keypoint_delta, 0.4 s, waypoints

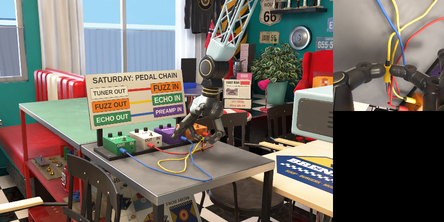R 136 374 1244, -11 99 8, -86 -14 50, 5, tips 0 -17 157, 30 101 174, 0 11 159, -30 102 173. Camera 436, 0 21 98, 100 -1 0

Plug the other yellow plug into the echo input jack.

R399503470483498494487498470t500514493i500499501m500478486r500495502
